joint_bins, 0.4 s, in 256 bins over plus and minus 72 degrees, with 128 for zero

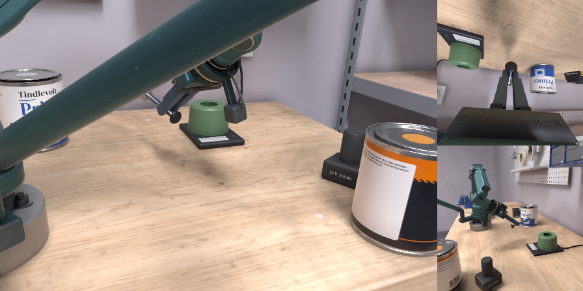R joints 30 41 84 52 76 -124, 324 -8 98, 25 74 -62, -95 32 0, 9. Camera -159 -422 275, 79 50 -36, 55 -83 4

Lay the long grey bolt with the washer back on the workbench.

141 123 148 151 124 115 0
